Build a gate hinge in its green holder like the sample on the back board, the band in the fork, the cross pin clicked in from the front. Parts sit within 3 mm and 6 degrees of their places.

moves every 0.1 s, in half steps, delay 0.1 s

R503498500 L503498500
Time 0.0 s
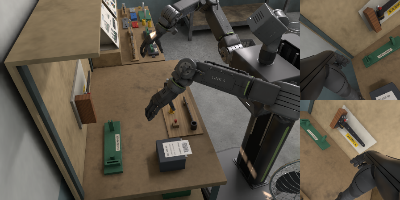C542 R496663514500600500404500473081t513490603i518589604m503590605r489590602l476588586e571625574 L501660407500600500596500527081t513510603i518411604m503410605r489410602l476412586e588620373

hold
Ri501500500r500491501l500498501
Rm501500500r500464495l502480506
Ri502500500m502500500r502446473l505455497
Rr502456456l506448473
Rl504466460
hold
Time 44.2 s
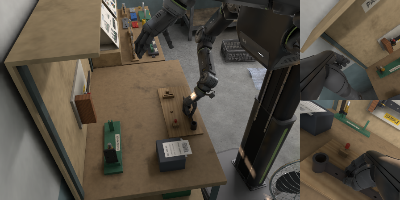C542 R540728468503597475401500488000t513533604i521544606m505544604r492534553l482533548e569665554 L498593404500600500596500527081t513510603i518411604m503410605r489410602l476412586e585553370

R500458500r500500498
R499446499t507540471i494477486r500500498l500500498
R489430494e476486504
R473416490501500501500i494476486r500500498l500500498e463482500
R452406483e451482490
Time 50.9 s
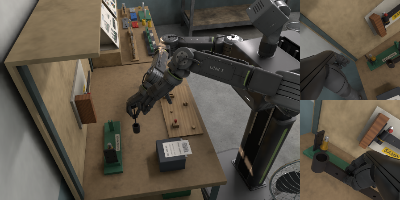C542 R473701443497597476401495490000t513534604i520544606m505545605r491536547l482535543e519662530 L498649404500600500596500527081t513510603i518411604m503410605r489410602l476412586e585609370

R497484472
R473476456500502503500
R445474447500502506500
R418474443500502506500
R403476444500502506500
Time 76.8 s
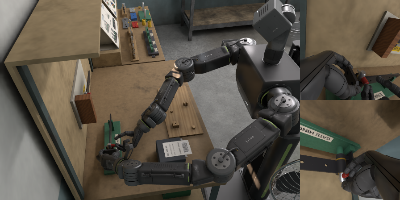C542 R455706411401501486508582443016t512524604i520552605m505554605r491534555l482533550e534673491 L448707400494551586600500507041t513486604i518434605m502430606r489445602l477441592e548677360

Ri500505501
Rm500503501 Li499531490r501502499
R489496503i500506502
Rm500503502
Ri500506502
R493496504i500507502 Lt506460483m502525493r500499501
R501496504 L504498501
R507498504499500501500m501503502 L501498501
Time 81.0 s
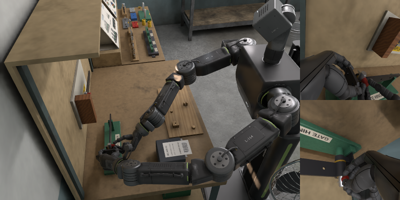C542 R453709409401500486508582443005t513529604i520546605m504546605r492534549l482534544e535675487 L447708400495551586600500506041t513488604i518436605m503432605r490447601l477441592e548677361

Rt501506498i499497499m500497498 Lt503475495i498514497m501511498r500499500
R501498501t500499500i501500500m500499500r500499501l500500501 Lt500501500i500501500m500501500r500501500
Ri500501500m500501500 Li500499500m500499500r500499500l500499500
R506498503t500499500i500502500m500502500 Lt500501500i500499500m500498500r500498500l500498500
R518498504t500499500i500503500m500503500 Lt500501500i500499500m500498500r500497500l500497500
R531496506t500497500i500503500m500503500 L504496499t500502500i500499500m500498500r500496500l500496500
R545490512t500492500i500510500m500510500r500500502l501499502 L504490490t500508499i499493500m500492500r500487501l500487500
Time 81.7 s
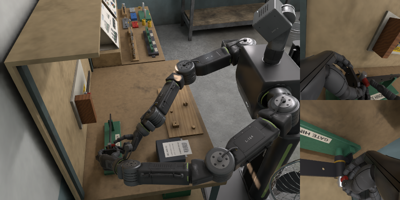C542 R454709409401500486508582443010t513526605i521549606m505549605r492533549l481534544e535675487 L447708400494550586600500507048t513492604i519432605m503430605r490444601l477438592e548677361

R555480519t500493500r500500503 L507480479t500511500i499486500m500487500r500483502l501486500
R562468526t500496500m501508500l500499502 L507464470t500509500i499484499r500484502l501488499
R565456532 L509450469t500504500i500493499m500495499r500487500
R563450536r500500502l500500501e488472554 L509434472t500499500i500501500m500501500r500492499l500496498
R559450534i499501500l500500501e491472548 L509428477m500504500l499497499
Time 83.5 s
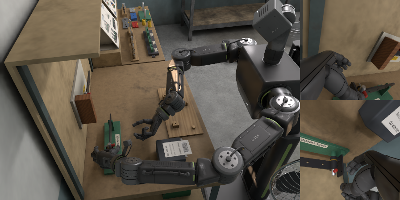C542 R475696418401500486508582443027t512520605i520559606m505559605r492534555l482533550e532670507 L449690391494550586600500507067t513501604i518421605m503421605r490421602l476420590e550669355

hold
hold
L503498503
hold
hold
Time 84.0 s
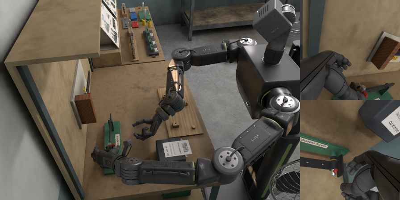C542 R475696418401500486508582443027t512520605i520559606m505559605r492534555l482533550e532670507 L449690391494550586600500507067t513501604i518421605m503421605r490421602l476420590e550669355

hold
hold
hold
hold
hold
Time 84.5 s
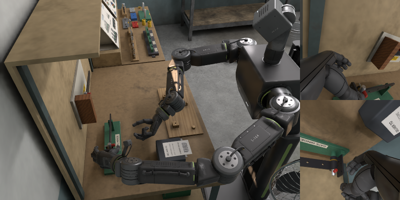C542 R475696418401500486508582443027t512520605i520559606m505559605r492534555l482533550e532670507 L449690391494550586600500507067t513501604i518421605m503421605r490421602l476420590e550669355

done
